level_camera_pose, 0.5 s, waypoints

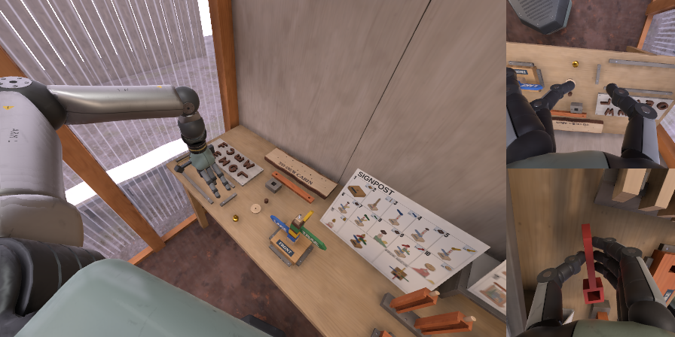R 727 760 -38, 12 98 -14, -52 -6 -85, 6, tips 0 -14 144, 23 9 146, 0 9 147, -23 10 147. L -176 552 471, 2 100 -3, -70 4 72, 48, tips 0 34 145, 23 -102 129, 0 -32 147, -23 -102 129. Base. Camera 835, 0 73 69, 100 0 0
R682690240512598486448494415006t500500500i500500500m500500500r500500500 L456638368502600497430504572048t500500500i500500500m500500500r500500500 B500500500

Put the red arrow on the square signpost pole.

R639673233506598483423494436000t500522489i500488495m500489495r500488495 L456638368502600497430504572049t500501500
